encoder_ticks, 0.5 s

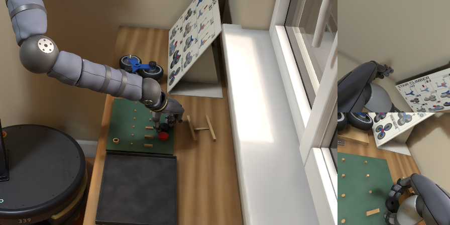R joints 9 60 -31 76 96 -38 -53, 469 -441 783, 0 0 -100, 82 57 0, 32, tips 15 23 124, 24 70 125, 7 71 125, -10 40 66, -21 39 60. L joints 87 -7 -36 71 26 -115 41, 610 -23 1313, 0 0 -100, -100 0 0, 96, tips 15 12 123, 21 -106 124, 4 -106 125, -13 -107 122, -28 -104 102. Torso joints 782. Camera 111 -1605 1815, 24 74 -63, 97 -24 8
2146,2734,1701,2915,3140,1621,1440,32,15,23,124,24,70,125,7,71,125,-10,40,66,-21,39,60,3039,1973,1633,2861,2343,738,2516,96,15,12,123,21,-106,124,4,-106,125,-13,-107,122,-28,-104,102,782

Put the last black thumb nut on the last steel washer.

2146,2734,1701,2915,3140,1621,1440,18,15,31,124,24,62,125,7,63,125,-10,40,66,-21,39,59,3039,1973,1633,2860,2343,738,2516,96,15,12,123,21,-106,124,4,-106,125,-13,-107,122,-28,-104,102,782
